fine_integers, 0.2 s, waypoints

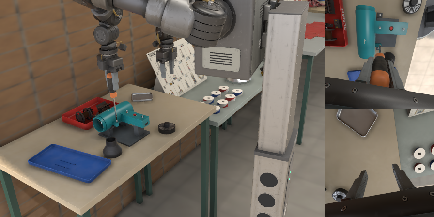R 470 -321 151, 0 0 -100, -19 -98 0, 56. L 509 92 243, 0 0 -100, -94 35 0, 29. Base. Camera -276 1201 791, 41 -80 -44, -90 -44 -4
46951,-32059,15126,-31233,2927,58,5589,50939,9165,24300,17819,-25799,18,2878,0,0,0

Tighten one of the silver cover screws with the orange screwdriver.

46964,-32064,15127,-31229,2931,68,5589,51009,9032,24290,23949,-20384,15,18,0,0,-5
